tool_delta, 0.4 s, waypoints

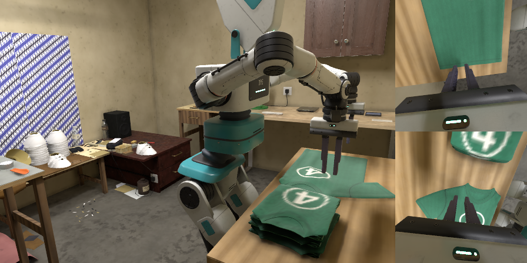R 413 350 819, 0 100 0, -84 0 55, 22. L 623 349 1137, 0 100 0, -83 0 55, 22. Base. Camera 1212, -1 24 97, 100 4 0

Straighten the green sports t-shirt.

R500501499500500500500 L500502499500500500500 B519500500
